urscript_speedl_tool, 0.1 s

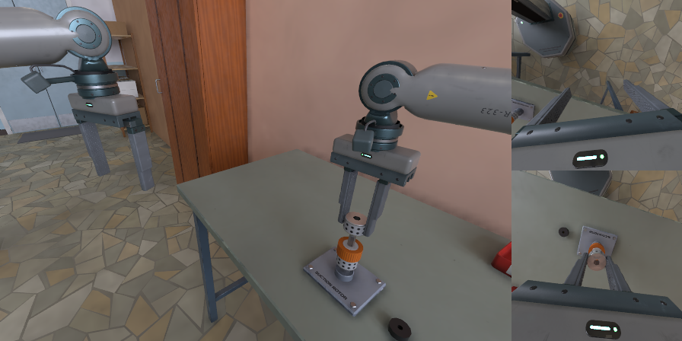R 201 306 374, 0 100 0, -68 0 74, 42. L -279 236 439, 0 100 0, -90 0 44, 128. Camera 1330, 0 45 89, 100 0 0

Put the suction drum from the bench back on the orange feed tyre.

speedl(in_tool([0.004, 0.000, 0.053, 0.00, 0.00, 0.00]), a=5) # right
rq_move(190) # right
speedl(in_tool([0.000, 0.000, 0.000, 0.00, 0.00, 0.00]), a=5) # left
rq_move(0) # left
